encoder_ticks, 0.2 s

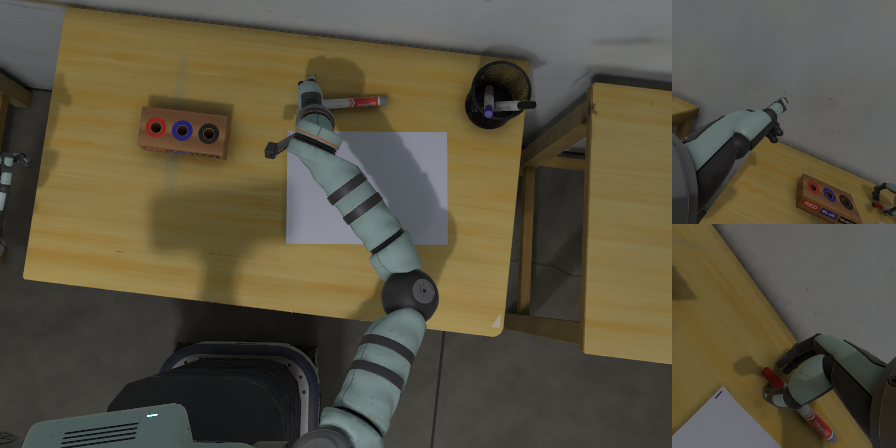R joints 68 40 -44 74 58 -73 59, 706 -183 23, 6 -2 -100, 99 9 6, 31, tips 13 17 104, 18 61 105, 3 61 105. L joints 20 46 8 134 58 -63 106, 530 226 211, 47 -81 -36, -88 -47 -8, 0, tips 54 -80 67, 19 -68 88, 4 -71 93. Torso joints 148. Base. Camera 362 -246 1398, 9 1 -100, 3 -100 0
2822,2508,1545,2892,2704,1220,2715,31,13,17,104,18,61,105,3,61,105,2274,2569,2140,3575,2707,1330,3258,0,54,-80,67,19,-68,88,4,-71,93,148,0,0,2048

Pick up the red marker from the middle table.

2813,2504,1542,2886,2685,1241,2712,32,13,17,104,18,61,105,3,61,105,2274,2569,2140,3575,2707,1330,3258,0,54,-80,67,19,-68,88,4,-70,93,148,0,0,2048
